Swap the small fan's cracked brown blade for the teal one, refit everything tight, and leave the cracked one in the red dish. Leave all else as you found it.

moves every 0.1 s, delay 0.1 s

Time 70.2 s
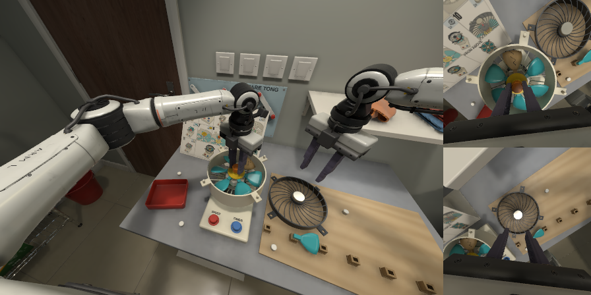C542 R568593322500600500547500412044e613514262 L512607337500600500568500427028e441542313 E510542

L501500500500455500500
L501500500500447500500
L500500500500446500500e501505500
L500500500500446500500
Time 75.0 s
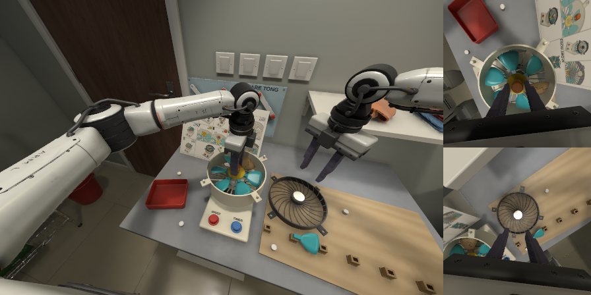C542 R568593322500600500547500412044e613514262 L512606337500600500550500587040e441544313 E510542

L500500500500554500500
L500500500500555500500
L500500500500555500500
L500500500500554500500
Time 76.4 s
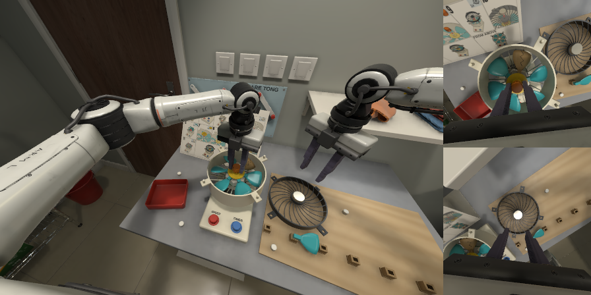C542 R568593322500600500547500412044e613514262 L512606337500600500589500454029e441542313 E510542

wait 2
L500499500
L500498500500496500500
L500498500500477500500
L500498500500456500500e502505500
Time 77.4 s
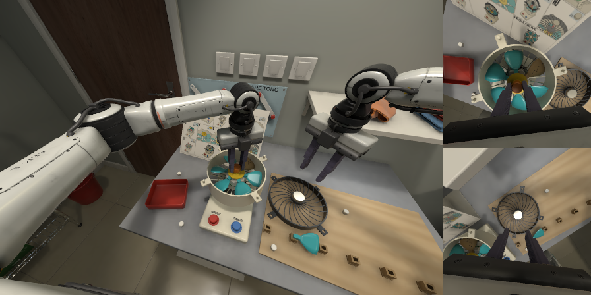C542 R568593322500600500547500412044e613513262 L512606337500600500593500538029e441544313 E510542

L500498500500445500500
L500498500500445500500
L500498500500446500500
L500498500500446500500
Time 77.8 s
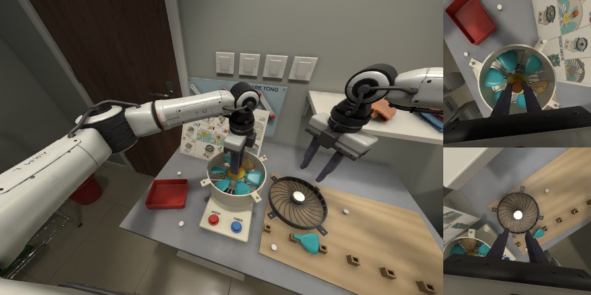C542 R568593322500600500547500412044e613513262 L512606337500600500535500594029e441545313 E510542

L500498500500445500500
L500498500500445500500
L500498500500446500500
L500498500500446500500
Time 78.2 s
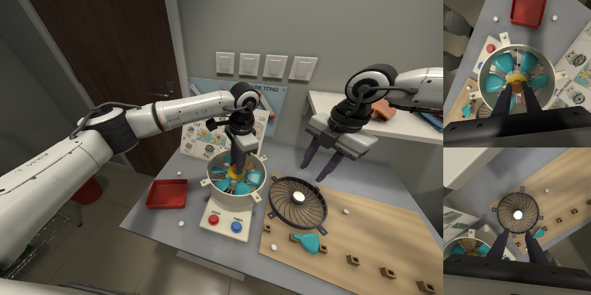C542 R568593322500600500547500412044e613513262 L512606337500600500454500589029e441546313 E510542

L500498500500446500500
L500498499500445500500
L500498499500445500500
L500498499500446500500
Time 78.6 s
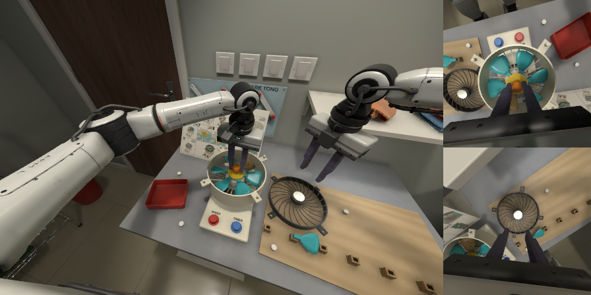C542 R568593322500600500547500412044e613513262 L512606337500600500403500526029e442547312 E510542

L500498499500446500500
L500498499500446500500
L500498499500446500500e502507499
L500499500500446500500
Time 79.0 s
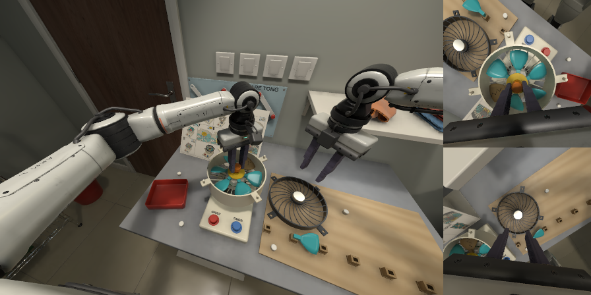C542 R568593322500600500547500412044e613513262 L512606337500600500415500447029e442549312 E510542

L500501500500445500500
L500500500500449500500
L500499499500469500500
L500497499500489500500
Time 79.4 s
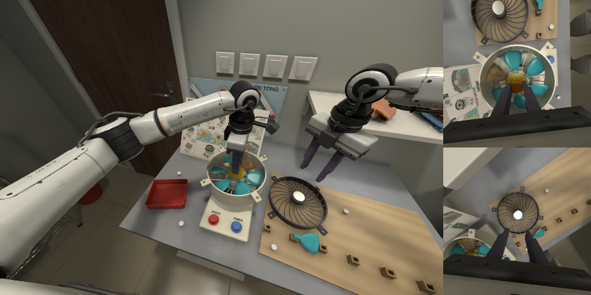C542 R568593322500600500547500412044e613513262 L512605337500600500475500403029e443551312 E510542

L500497500
hold
hold
hold
R493501502 L500497500
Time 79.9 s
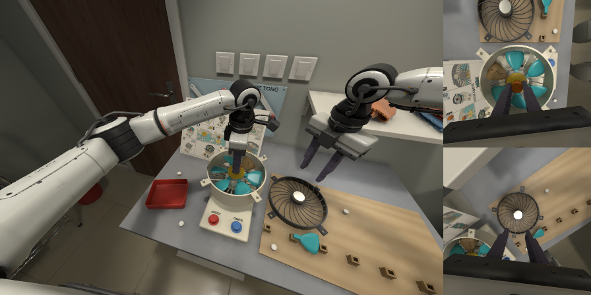C542 R568593322500600500547500412044e613513262 L512604337500600500479500402029e443551312 E510542

R485502504 L499494501500501500500
R473503508 L494490504500503500500
R463505511 L486488508499506500500
R456506512e470498525 L475488515499510500500e481488502
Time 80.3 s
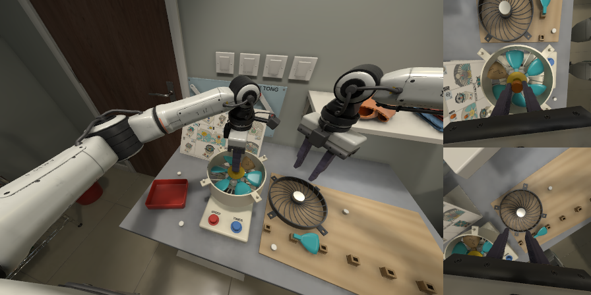C542 R561593324500600500547500412044e609513267 L511602338500600501477501403029e442550312 E510542

R454506512e467498525 L465491521500514500500e471484502
R454505512e466501523 L460494523500517500500
R455506512e465504522 L459498524500518500500
R455506513e463505520 L461506523500518500500
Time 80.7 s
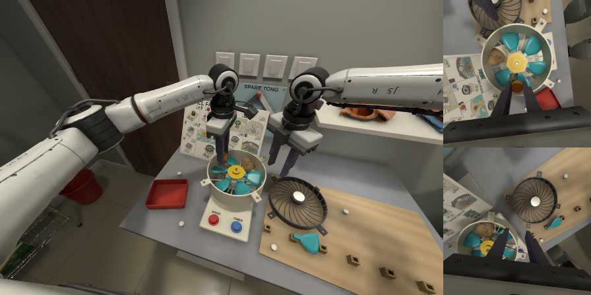C542 R542596329500600500547500412044e594513278 L497598346500600500458500409029e431545313 E510542

R455505513 L465516521501518500500
R456506512 L471529517501518501500
R459505511 L477538514500518501500
R470504508 L480542512500518500500
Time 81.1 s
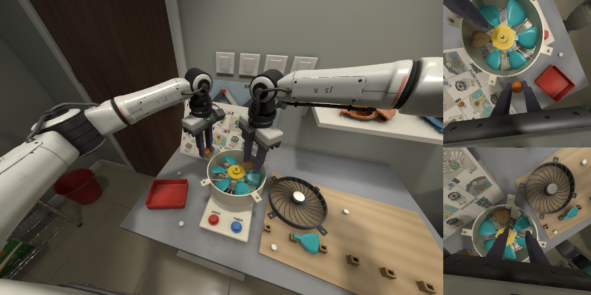C542 R522599334500600500547499412044e577516286 L482605355500600500435500424029e422547311 E510542

R481502506 L480543511501519499500
R491501503 L480544512501519500500
L481543512500518500500
L482542511500517500500
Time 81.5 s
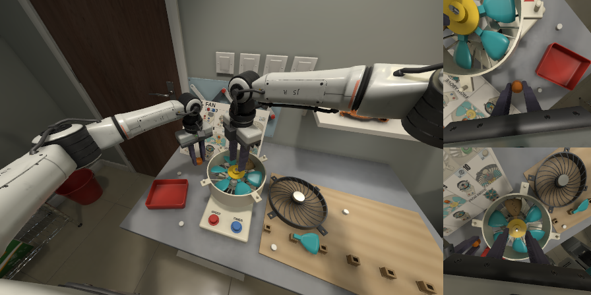C542 R512600337500600500547500412044e568519289 L473624360500600500416500445029e418555309 E510542

L482541511501516500500
L486534508501513500500
L491526505501509500500
L496515503
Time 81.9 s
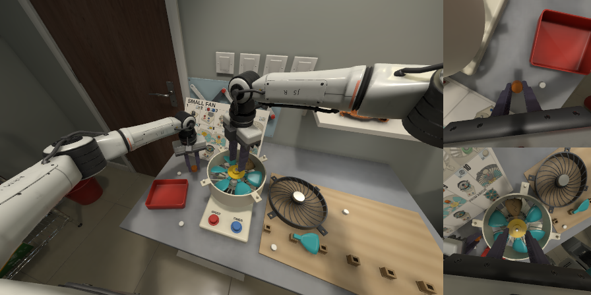C542 R512600337500600500547500412044e568519288 L465642364500600499406500467029e419561307 E510542

L499507501500501500515
L500502500
hold
hold
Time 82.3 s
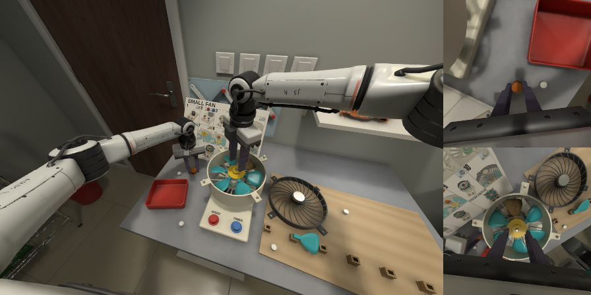C542 R512600337500600500547500412044e568519289 L464646365500600500405500470029e420563307 E510542

hold
hold
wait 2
R500506500
R500512500
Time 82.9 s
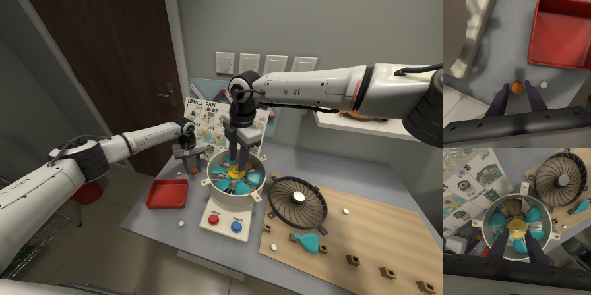C542 R512600337500600500547500412044e568519288 L464646365500600500405500470044e420563307 E510542

R500518500
R500521500
R500517501
R500509501
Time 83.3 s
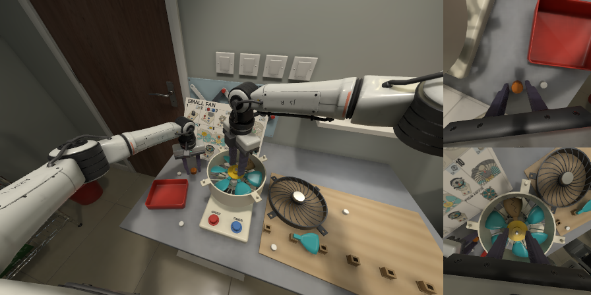C542 R512607337500600500547500412044e568523289 L464646365500600500405500470044e420563307 E510542

R500503500
hold
R500500500500500500460
R500500500500500500460
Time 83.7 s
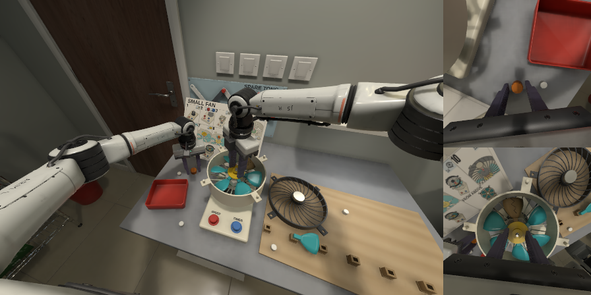C542 R512610337500600500547500412044e568524290 L464646365500600500405500470044e420563307 E510542

R500500500500500500460
R500500500500500500464
hold
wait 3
R500497500 L500494500
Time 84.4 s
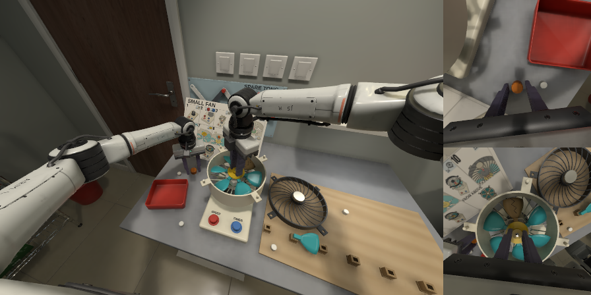C542 R512610337500600500547500412026e568524290 L464646365500600500405500470044e420563307 E510542

R500493500 L501486500501501500473
R500487500 L502474500502504500500
R501482499 L502465500503507501500
R506481497 L503459499504512501500
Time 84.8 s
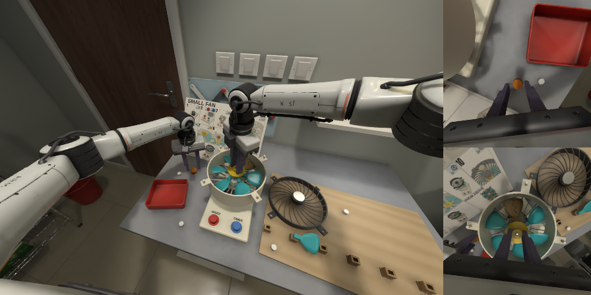C542 R512605337500600500547500412026e568522289 L465638365500600502403501474029e417560307 E510542

R514483494e514485494 L504456498504515501500
R527489488 L506456498505516501500
R539495483 L507456499506517501500
R545498480 L508458498505517500500
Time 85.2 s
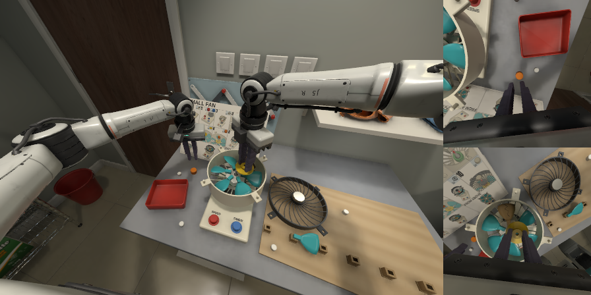C542 R521600333500600501547500412026e575517287 L467619364500599510400500497017e412552307 E510542

R547499479 L512462495505517499500
R548500479 L521473490505517499500
R549501479e540496474 L530483486505517499500
R549502479e537497472 L537489483505517499500
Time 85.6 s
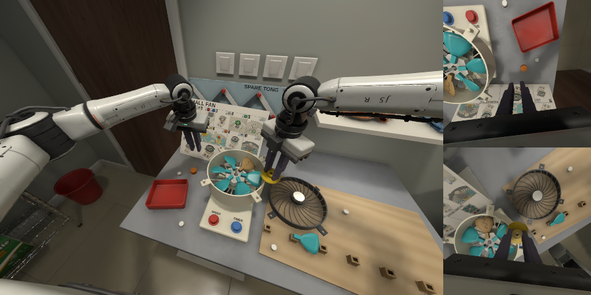C542 R542599324500600501547501412026e595514277 L474604361504598518403500523017e409546307 E510542

R547503479e535501471 L540492481505517498500
R545510480e532506472 L540494480505517497500
R543518482 L541494480505517497500
R540525483 L541496479505517497500
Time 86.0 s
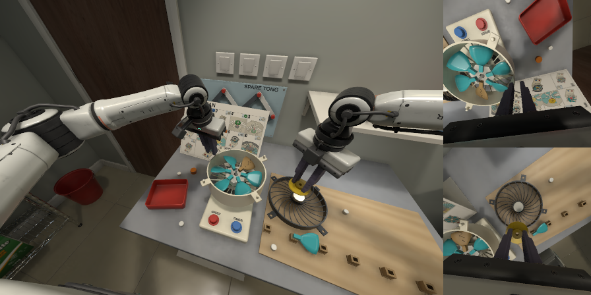C542 R563602315499600500547501412026e612515264 L492600353513596524412500548017e413545309 E510542

R539529483 L541498479505516496500
R539530483 L539502480504516496500
R539530482 L536505481503515496500
R539530483 L528505486503511497500
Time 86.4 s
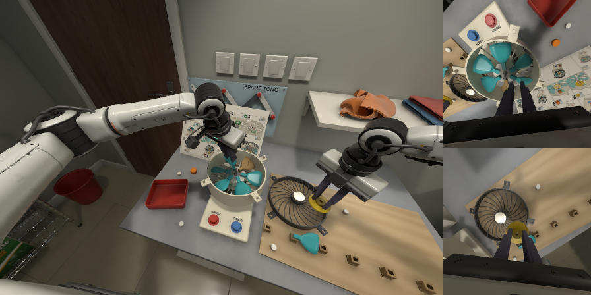C542 R580615308500600500547500412026e623522253 L509600344524593526427500568017e420547310 E510542

R539531483e516521473 L517504491502507498500
R539530484e514521473 L507502496500504499500
R539530483e512521472
R538530483e509518475
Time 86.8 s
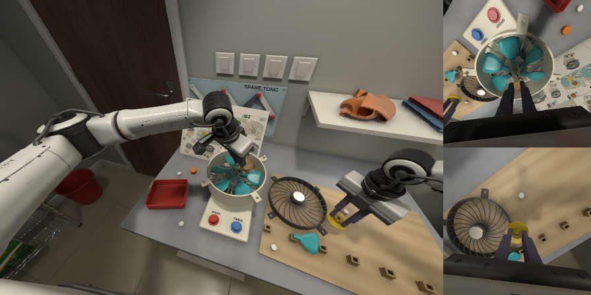C542 R597629300500600500547500412026e630531241 L516602340529592526434500575017e423549311 E510542

R535529485
R527524489
R517519493 L500500500
R508513496
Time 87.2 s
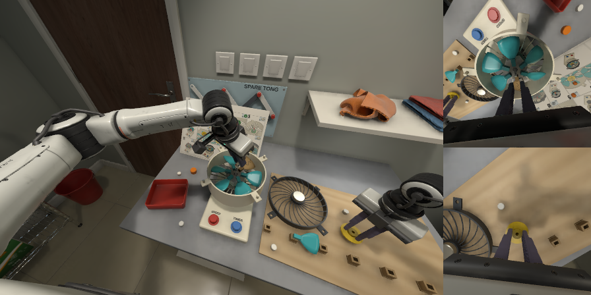C542 R611640294500600500547500412026e633537232 L516601341529592525434500575017e423548311 E510542

R502507499500500500518
R500503500
hold
hold
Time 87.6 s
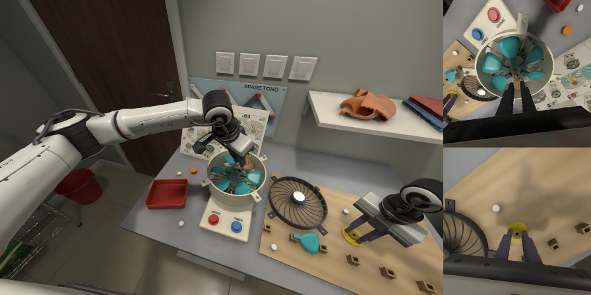C542 R612643294500600500547500412028e633538232 L516601341529592525434500575017e423548311 E510542

hold
L500500500
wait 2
R500494500 L502505502500499500500
R499488500500502500478 L504510504
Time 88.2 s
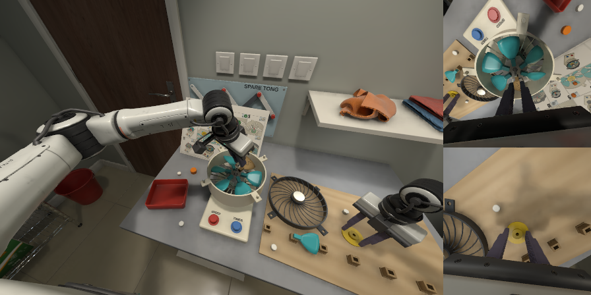C542 R612643293500600500547500412044e633538232 L516601341529592525434500575017e423548311 E510542

R494483499499505502500 L505516505500498500500
R488481498498509504500 L505519506501498500500
R480485497498513505500 L504518504501498500500
R473490495498515506500 L502513502500499500500
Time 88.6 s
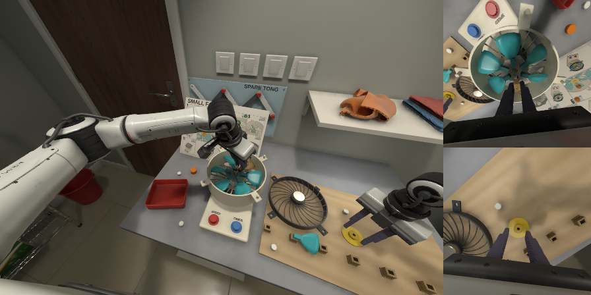C542 R610636293497600499540500408040e633537229 L518608343528592526432500573017e425551311 E510542

R469493495498516506500 L501507501
R467494495498516506500 L500504500500500500483
R467495495499516507500 L500502500
R467495495499516507500e500499499 L500501500
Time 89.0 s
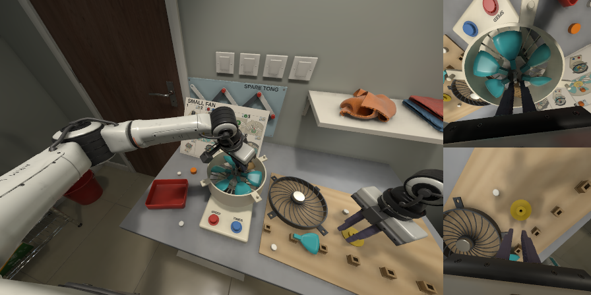C542 R597633291488599498517500401022e633537229 L519612343528592527431500572017e426553311 E510542

R467494495500516507500e500498498
R467494496500516507500e501499496
R468494496500516507500e501501496
R469494496501516507500e500501496
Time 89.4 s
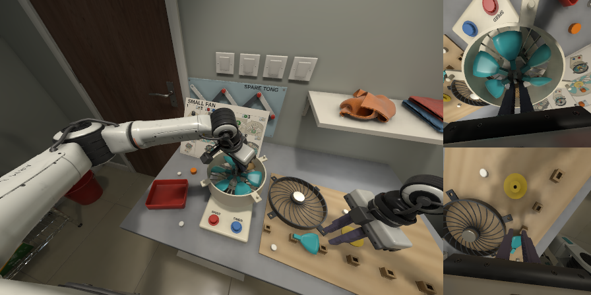C542 R582630289478597502492500400022e634537228 L519612343528592527431500572011e426554311 E510542

R469494497502515506500
R471495497502514506500
R479496498501511505500
R487497498501507503500
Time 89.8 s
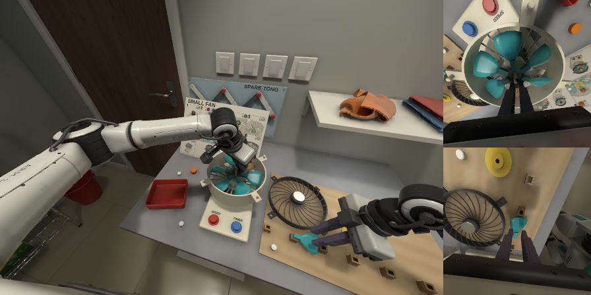C542 R568628287470595510470500405022e634537227 L519612343528592527431500572011e426554311 E510542

R494499499500503502500
R498500500
hold
hold
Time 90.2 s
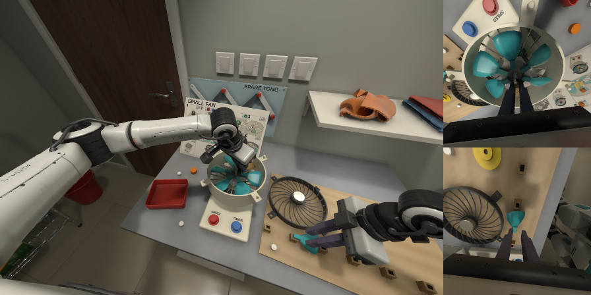C542 R565627287468594512463500407022e634537227 L519612343528592527431500572011e426554311 E510542

R497504502500499500495 L500498500
R493508505 L500495500
R491513508500499500500 L500489500
R490517510 L500483500
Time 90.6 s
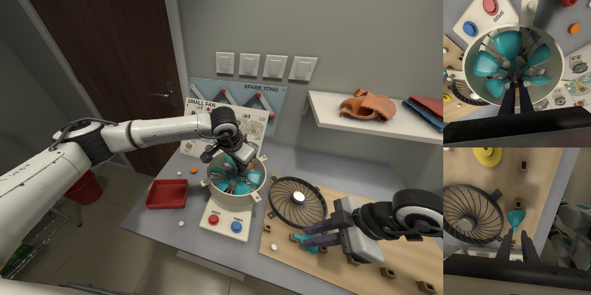C542 R563629288468594512464499407022e633538229 L519611343528592527431500572011e426553311 E510542

R492516507500499500500 L500473500500499499500
R496512503 L498466499499498499500e500479503
R499507501 L489467497496494500500e493481501
R500504500501500500483 L478472495494491500500e487486499
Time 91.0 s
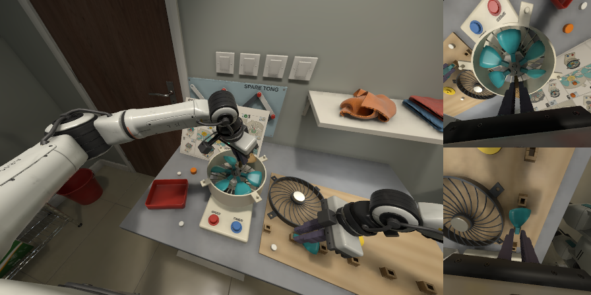C542 R560635291468594511466499406017e631539237 L518600343528592527430501571011e426547312 E510542

R500502500e500498501 L465484492493488499500
R500502500e499498502 L453494490492487498500
L448499489492486497500
L447502489492486497500
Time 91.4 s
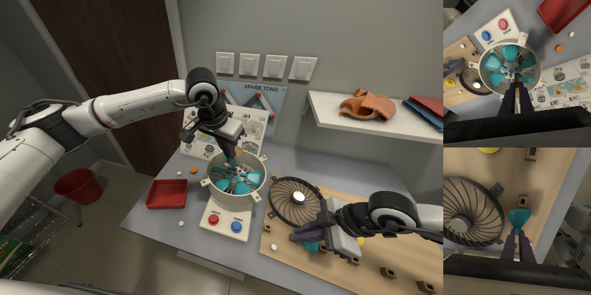C542 R560636291468594512466500406010e631539238 L504592340526594522419509558011e414544309 E510542

L449505489492486497500
L451510489492486496500
L455520490493486496500
L458529491493485495500
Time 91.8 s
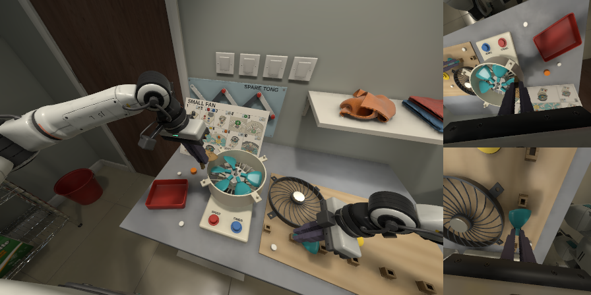C542 R560636291468594512466500406010e631539238 L481594335528595517409520537011e393546298 E510542

L460534492494485495500
L461535492494485495500
L462536493494485494500
L462536493495485493500
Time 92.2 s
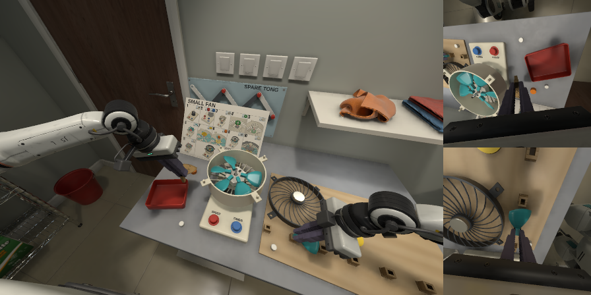C542 R560636291468594512466500406010e631539237 L463608331531594515405530513011e377549282 E510542

L463535493496486494500
L466532493496487494500
L475524495497490495500
L484515498499493497500
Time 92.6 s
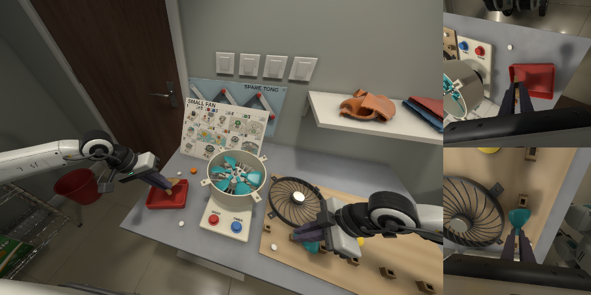C542 R560636291468594512466500406010e631539238 L447623328538591515409539491011e368547266 E510542

L492507499
hold
hold
hold
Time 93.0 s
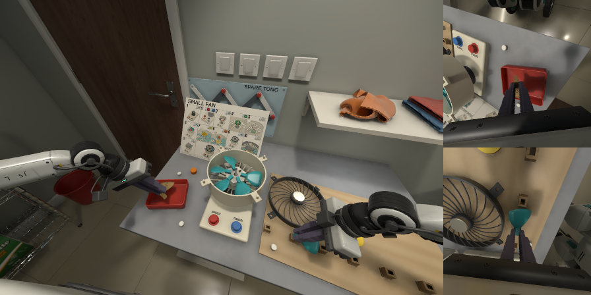C542 R560636291468594512466500406010e631539238 L442627327539590517410542484011e366546263 E510542

R500500500 L501504500
R500497500 L501510500
R500491500 L500518500
R500484500 L500524500
R499476501 L500523500
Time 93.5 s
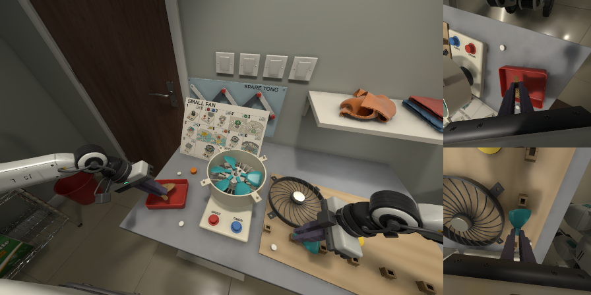C542 R560635291468594512466500406010e631539237 L442632327539590517410542485011e367548263 E510542

R497471504500498500500 L500518499
R491469510499493500500 L499511500
R485469515499488500500 L500506500500500500517
R481471521500485499500
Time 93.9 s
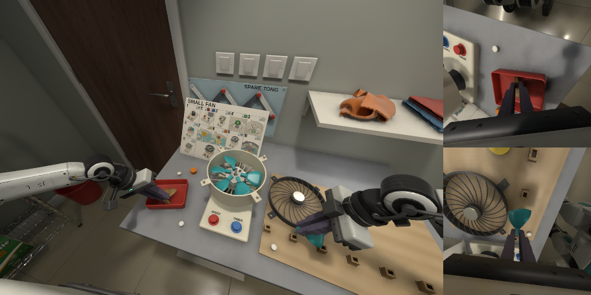C542 R558623293467594510470500405010e631535237 L442640327539590517410542485011e368550265 E510542

R478474524500483500500
R477475526500483500500e480487538 L499500500
R477474526500483500500e478486536
R477474526501482500500e476488534
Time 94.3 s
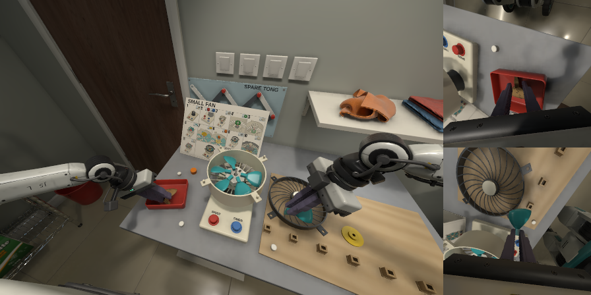C542 R549611303466594501494499400010e625530252 L442640327539590517410542485028e368551265 E510542

R478475526501482500500
R478477526501482500500
R477481527500482500500
R475488529500483500500
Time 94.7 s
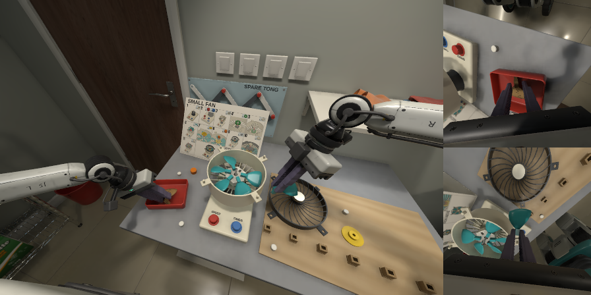C542 R539599315467594493522500403010e613525266 L442640327539590517410542485028e368551265 E510542

R474494531501483500500
R474499532501482499500
R474502532501483499500
R475505532501484500500
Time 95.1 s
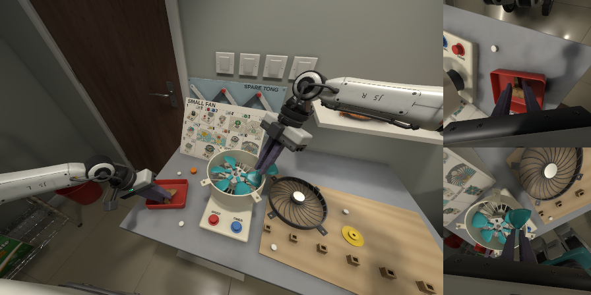C542 R528596328471594483548499412010e595527281 L442640327539590517410542485028e368551265 E510542

R477507530502484500500
R483507522502488499500
R490505514501493499500
R497503507501497500500
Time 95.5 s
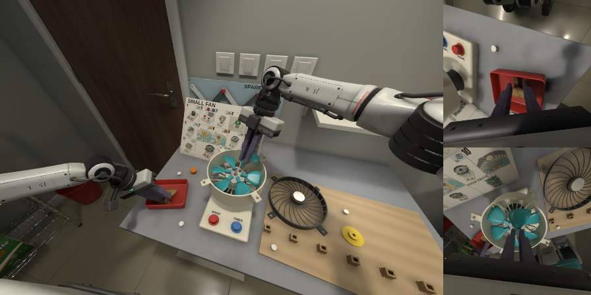C542 R518598340476594478567500426010e572531290 L442640327539590517410542485028e368551265 E510542

hold
hold
L500500500
R500501500
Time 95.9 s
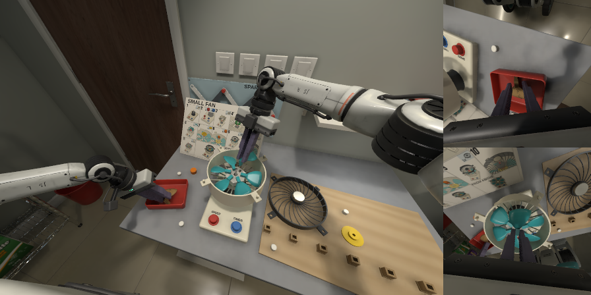C542 R517599341476594478569500428010e569532291 L442640327539590517410542485028e368551265 E510542

R500506500 L499497499
R500513500 L497492499
R500520501 L494484498
R500524501500501500500 L493478498500500500516
